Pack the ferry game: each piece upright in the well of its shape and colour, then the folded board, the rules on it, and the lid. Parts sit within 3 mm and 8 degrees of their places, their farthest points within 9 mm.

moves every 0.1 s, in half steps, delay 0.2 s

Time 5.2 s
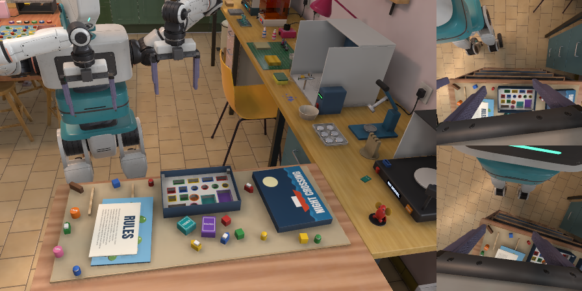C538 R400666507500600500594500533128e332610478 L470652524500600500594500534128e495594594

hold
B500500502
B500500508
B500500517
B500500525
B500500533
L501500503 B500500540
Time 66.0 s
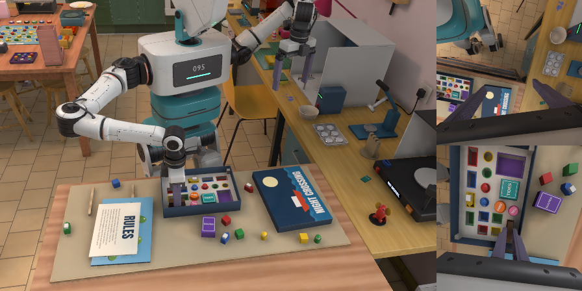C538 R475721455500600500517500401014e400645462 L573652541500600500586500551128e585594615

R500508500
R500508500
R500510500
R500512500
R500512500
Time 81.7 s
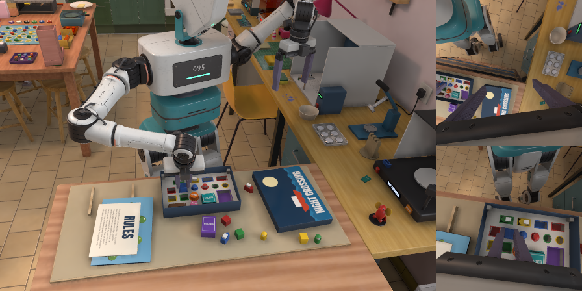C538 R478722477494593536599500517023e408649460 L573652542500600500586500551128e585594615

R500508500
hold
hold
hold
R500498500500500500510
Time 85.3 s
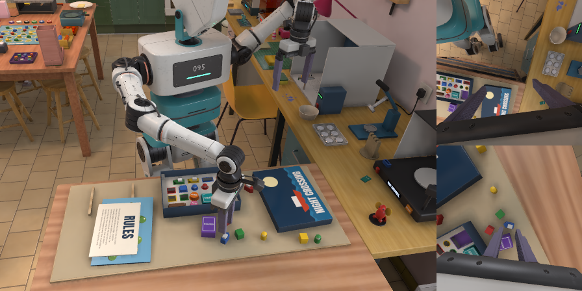C538 R515716424500600500454500411033e450640463 L573652541500600500586500551128e585594615

hold
R500500500
hold
R500506500
R499520502
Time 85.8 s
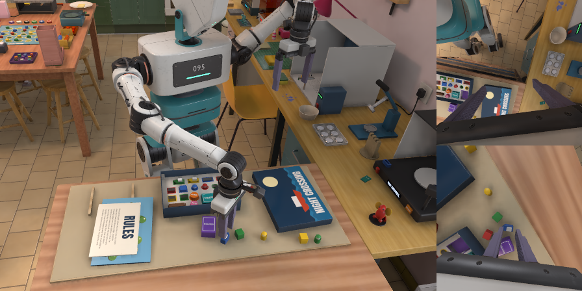C538 R516719424500600500449500414033e453642464 L573652542500600500586500551128e585594615

R499528502
R500524500
R500518500501500498477
R499512502
R500506500500500500500
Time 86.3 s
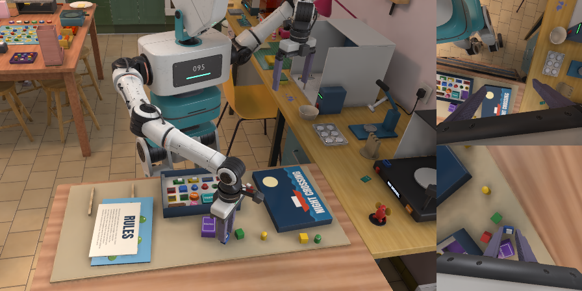C538 R516724424500600500449500414033e453645464 L573652541500600500586500551128e585594615

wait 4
R500500500500500500495
hold
hold
R499480504500492500500
R498458510500482500500
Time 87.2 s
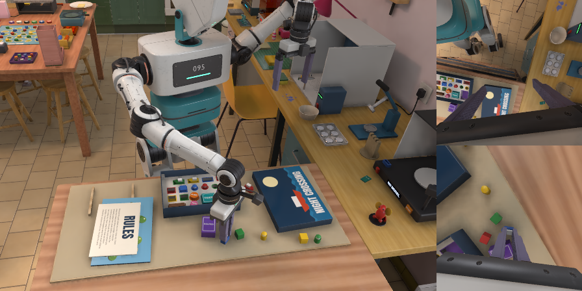C538 R515725424500600500449500414015e453646464 L573652542500600500586500551128e585594615

R494442528500464500500
R489440547502448501500
R486450561502440501500
R484464567502438501500
R484476567502438501500e464478493
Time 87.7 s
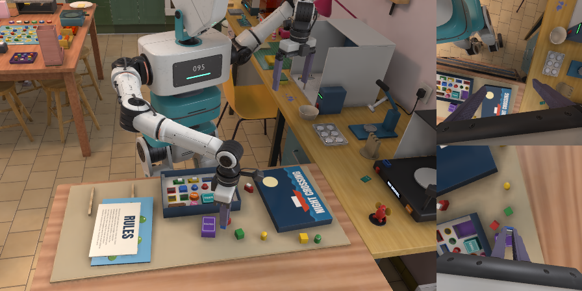C538 R514713432500600500479500402015e446639462 L573652542500600500586500551128e585594615

R485482565502436501500e472480496
R486488563502436501500
R486492561502438501500
R486496561501438503500
R486498561501436503500
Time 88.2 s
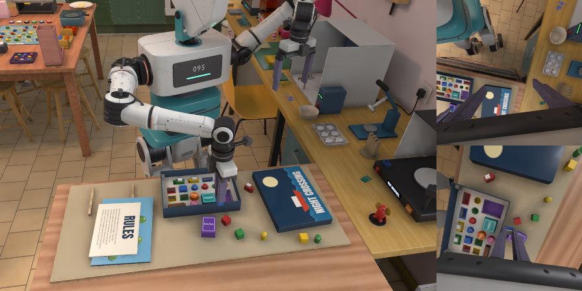C538 R510707450501600500539499408015e436633460 L573652542500600500586500551128e585594615

R486498561500436500500
R486502561500438500500
R486506563502438501500
R487510565502436501500
R485514569502436501500e500500500
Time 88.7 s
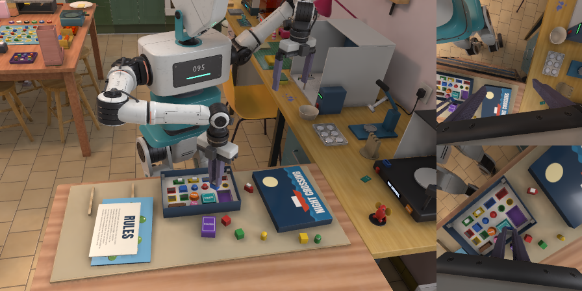C538 R506707467500600499585499447015e432633460 L573652542500600500586500551128e585594615

R485520571502438501500
R485530569502442501500
R486538561500450500500
R491540542500464500500
R496536522502478501500
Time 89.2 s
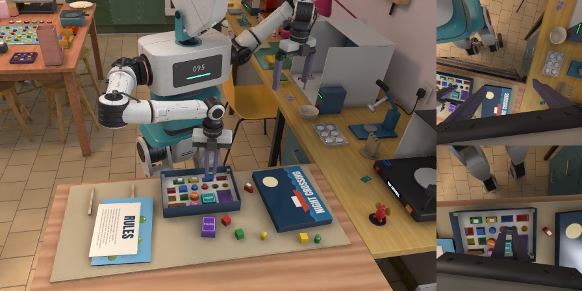C538 R502713485500600500600500503015e432634459 L573652542500600500586500551128e585594615

R499520508502490501500
R499506502500496500500
hold
hold
R500500500
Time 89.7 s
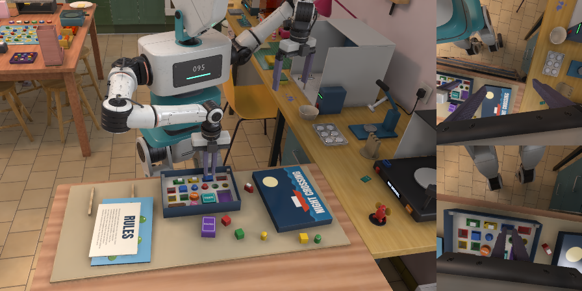C538 R501719490500600500598500518015e434638459 L573652541500600500586500551128e585594615

R500502500500502500500
R500506500
R500508500
R500510500
R500510500
R500508500
R500508500
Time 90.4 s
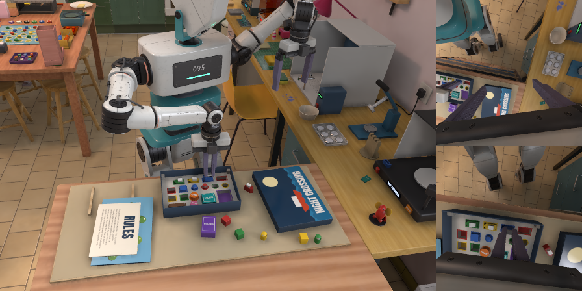C538 R501720490500600500599500517015e434639459 L573652541500600500586500551128e585594615

R500510500
R500512500
R500512500
R500508500
hold
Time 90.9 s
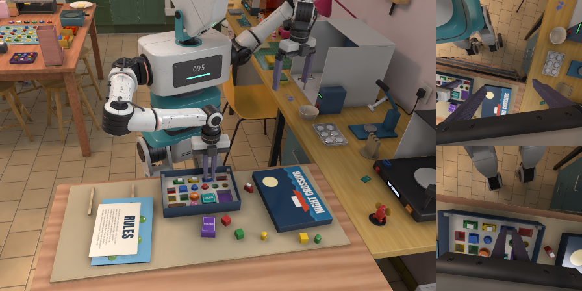C538 R501723490500600500599500517015e434641459 L573652542500600500586500551128e585594615

hold
R500500500500500500510
R500500500500500500504
hold
hold
hold
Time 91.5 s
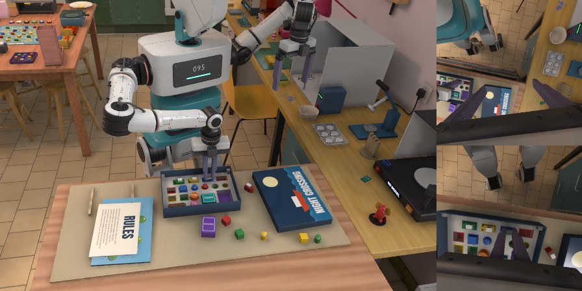C538 R501724490500600500599500517025e435641459 L573652541500600500586500551128e585594615

hold
R500496500
R500480500
R495462496500502500500
R480450480500508500500
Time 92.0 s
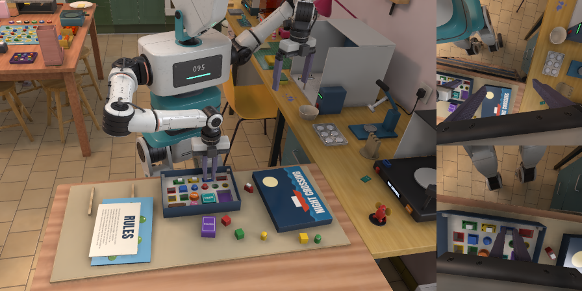C538 R501724490500600500599500517019e435641459 L573652541500600500586500551128e585594615

R462446458500516500503
R442450436500522500500e421472501
R430456423500528500506e406476506
R423464419499532502500
R423468419499534502500
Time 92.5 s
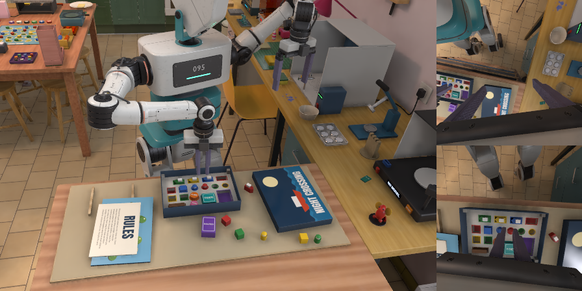C538 R494711481501600500600499506019e422634459 L573652541500600500586500551128e585594615

R424470417500534500500
R425472419500530500500
R431474426499524502500
R442478436499520502503
R459484455499514502500e472494513
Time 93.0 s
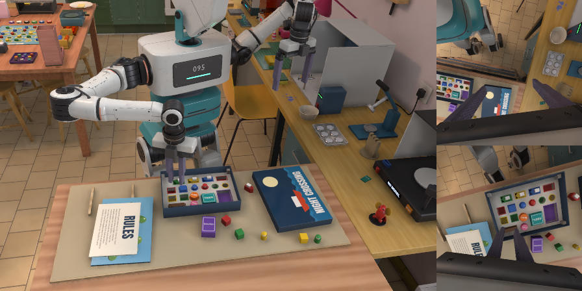C538 R472702459501600500597499476025e397633464 L573652542500600500586500551128e585594615

R474488471
R488494487499502502500
hold
hold
R500500500
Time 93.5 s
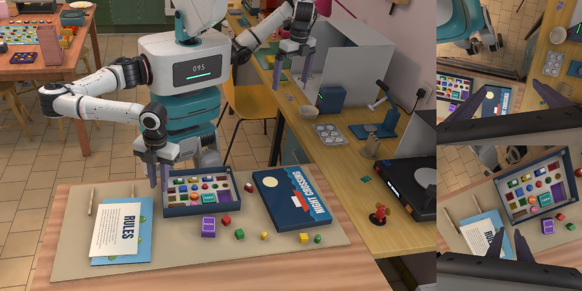C538 R462698448500600500594500465028e389633467 L573652542500600500586500551128e585594615

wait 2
B500500499
B500500492
B500500481
B500500467
R498500499 L499500497 B500500455
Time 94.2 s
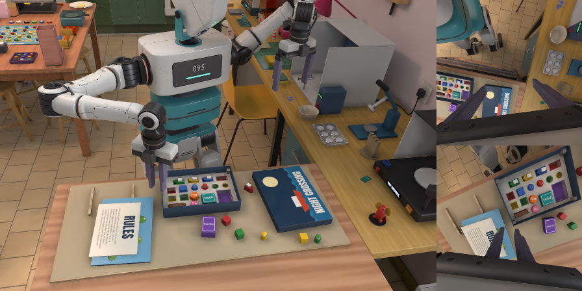C538 R460698448500600500593500464028e389633468 L573652540500600500587500550128e585594614

B500500445
R498500499 B500500437
L498500499 B500500431
R497500501 B500500427
B500500426
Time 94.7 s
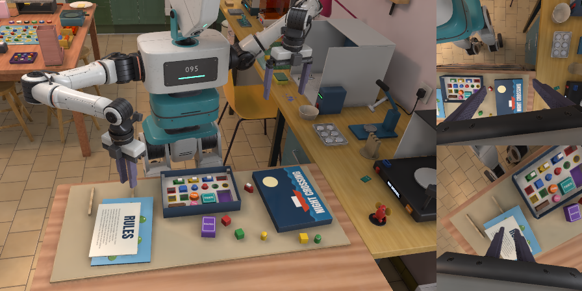C538 R434698453500600500584500446028e370633484 L563652520500600500595500531128e590594592

B500500427
B500500431
B500500437
B500500445
B500500455
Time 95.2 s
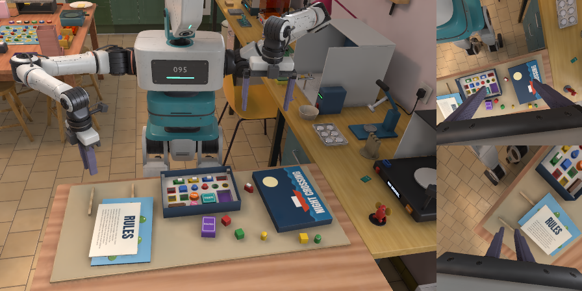C538 R404698466500600500568500426028e348633516 L545652498500600500600500507128e589594558

R503500499 L502500501 B500500467
B500500479
hold
R501500498 L502500501
hold
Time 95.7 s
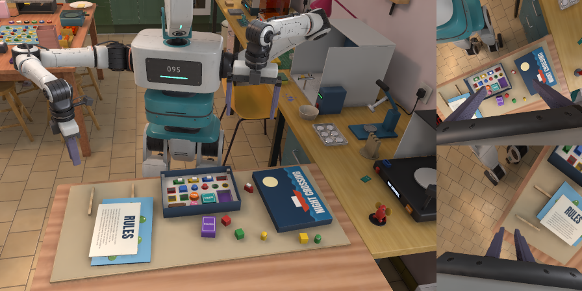C538 R387698477500600500555500417028e340633535 L532652487500600500600500491128e585594540

hold
hold
L515512505500500500470
L535528510500502500460
L558548517500504500460
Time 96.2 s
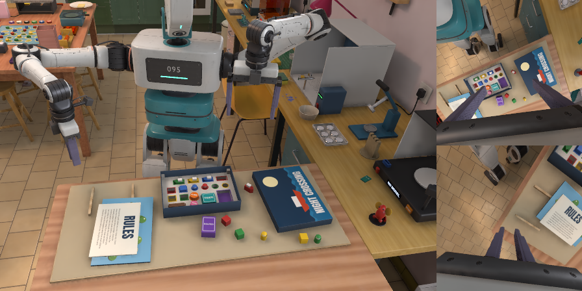C538 R387698477500600500555500417028e340633535 L533652487500600500600500491128e585594540

L569558521500504500460
L545538516500502500469e532544524
L515512505e499492521
Le482464519
Le480460520
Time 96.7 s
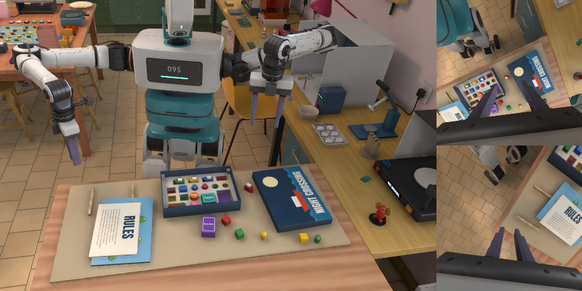C538 R388698477500600500555500417028e340633535 L546663491499600500599501488068e596608546

L513508505500502500470e491478524
L550538516500506500500e528542529
L577562524500510500500e557604531
L573562522500512500500e551616523
L558550517501512498500e529578525
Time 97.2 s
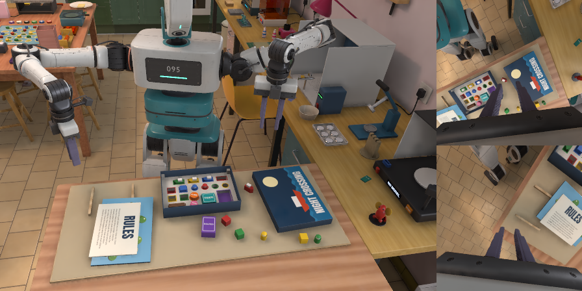C538 R387698477500600500555500417028e340633535 L552668494500600500599500486038e596605553

L550544514501512498500e505516544
L564554513501514498500e493482559
L579568510501518498500e490478556
L579572488501520498500e498498523
L566566458501520498500e510526478
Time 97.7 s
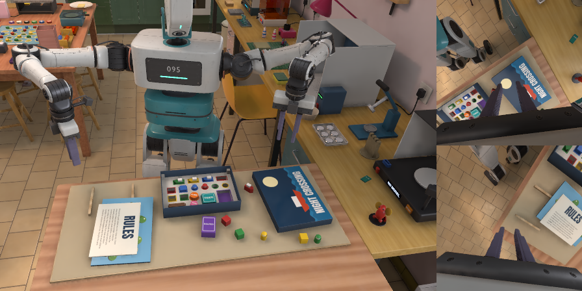C538 R387698477500600500555500417028e340633535 L570683497499600500596501473038e602620564

L550558427501520498500e521564437
L536550400499522497500
L525544392499522497500
L518540394500520500500e487646389
L513538394500518500500e467620392
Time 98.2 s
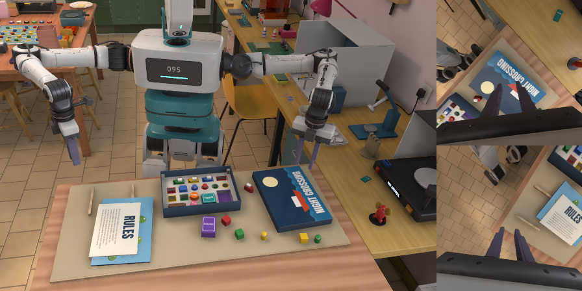C538 R387698477500600500555500417028e340633535 L585699480500600500589500454038e605633555

L509534386499516497500
L508536384499516497500
L507538381499514497500
L508540386499512497500
L509538395498508499500
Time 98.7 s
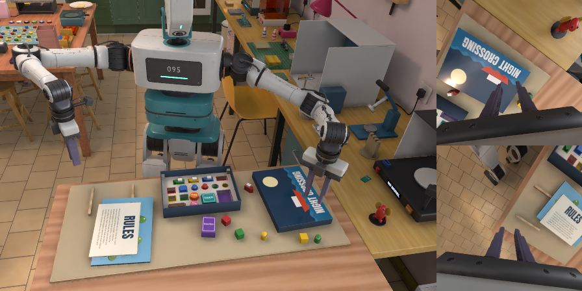C538 R387698477500600500555500417028e340633535 L589709450499600501580501439038e595662524

L506534413498504499500
L503528439
L500522464
hold
L498504495
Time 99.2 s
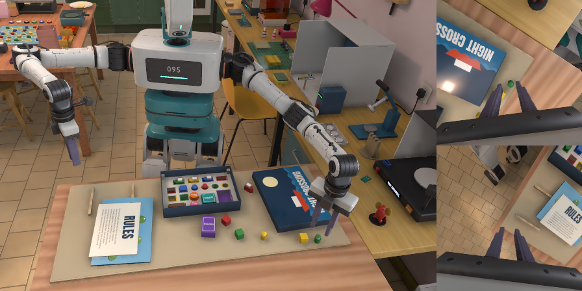C538 R387698477500600500555500417028e340633535 L591718427499600501576501435038e576660500

hold
hold
hold
L497518501
L497536503
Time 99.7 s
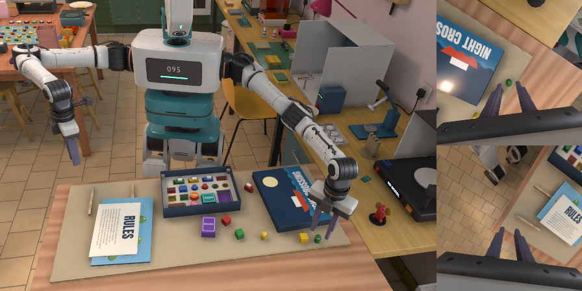C538 R387698477500600500555500417028e340633535 L590719426500600500576500435038e573659499

L497536501
L498524499500500500477
L498514499
L500506500
L502502501
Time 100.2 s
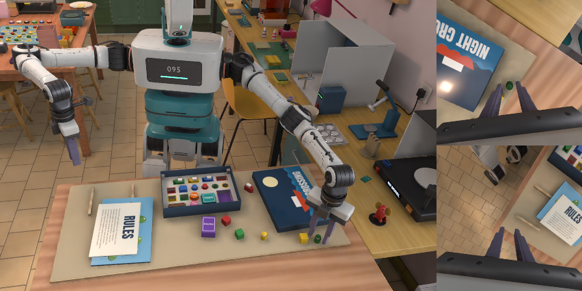C538 R387698477500600500555500417028e340633535 L590726426500600500576500435038e573662499

hold
hold
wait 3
L497482501
L489462507
L465446519
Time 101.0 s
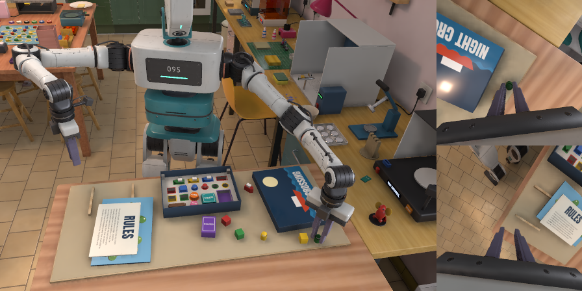C538 R387698477500600500555500417028e340633535 L590727426500600500576500435019e573662499

L439442538
L421448554e540514542
L407460562e538506542
L402472564e536490536
L399480566e532476529
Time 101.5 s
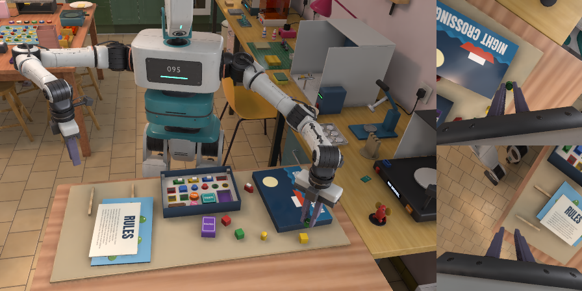C538 R387698477500600500555500417028e340633535 L578713434501600499576499435019e581665507

L397486567e525470520
L396492569e513484511
L397498567501500503500e502494501
L397504567e496500494
L395506566e488502485
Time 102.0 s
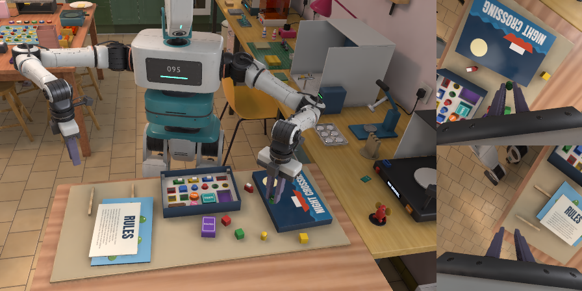C538 R387698477500600500555500417028e340633535 L551708452501600499576499435019e589660514

L396510564e483498477
L398516565e476504472
L400522564e464514465
L411532557
L428538546
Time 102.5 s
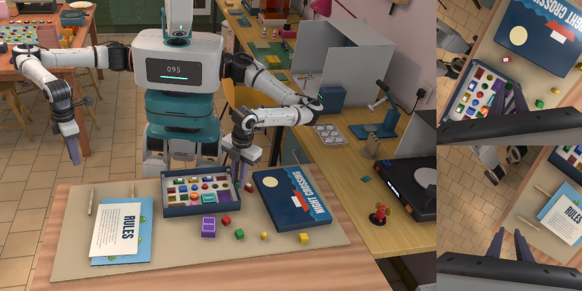C538 R387698477500600500555500417028e340633535 L524710470501600499576499435019e585660509

L454538528
L477532515
L492518505
hold
hold
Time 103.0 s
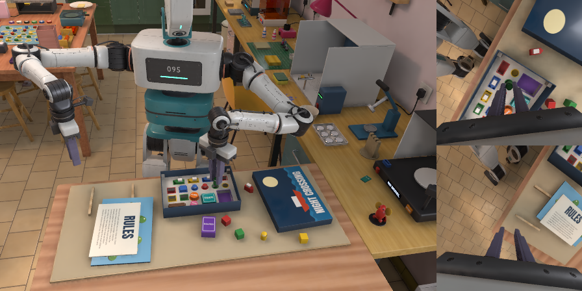C538 R387698477500600500555500417028e340633535 L508719481501600500576500435019e577667504

hold
L500502500
L500504500
L500508500
L501510498
L501510498
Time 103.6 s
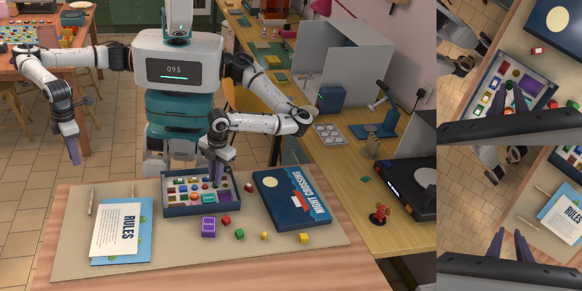C538 R387698477500600500555500417028e340633535 L507721481500600500576500435019e577667504

L500510500
L500512500
L500512500
L500510500
L500508500
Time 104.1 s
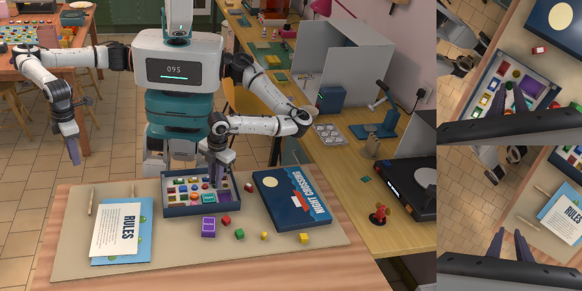C538 R387698477500600500555500417028e340633535 L507724481500600500576500435019e577668505

hold
L500502500
hold
hold
L500500500500500500510
L500500500500500500505
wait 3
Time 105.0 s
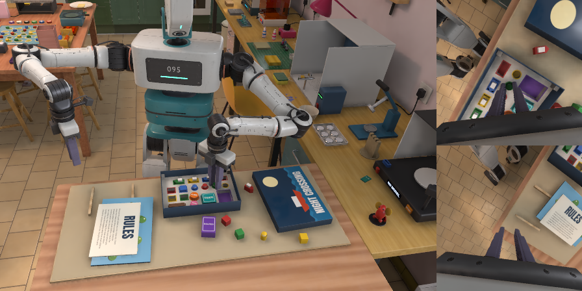C538 R387698477500600500555500417028e340633535 L507726481500600500576500435019e577669505

hold
L500494500
L500478500
L503462492
L507452470500504500500
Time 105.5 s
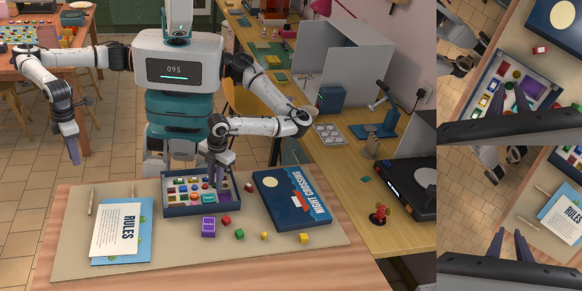C538 R387698477500600500555500417028e340633535 L507725481500600500576500435024e577669505

L514454445500508500509e497466484
L521464418500510500500e492468482
L526478401500512500518e484476479
L526492394500514500500
L527504397500514500500
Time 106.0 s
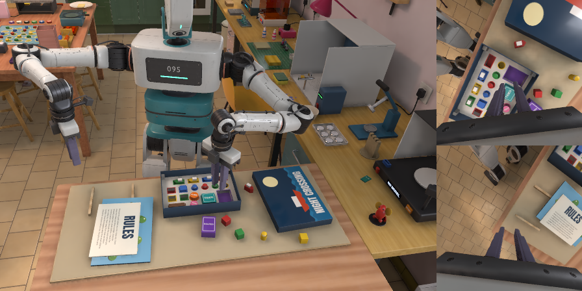C538 R387698477500600500555500417028e340633535 L511713467500600500572500431024e576662502

L524518411498512499500
L518526432498508499500
L511530459498504499500
L506526479496502499500
L502516494
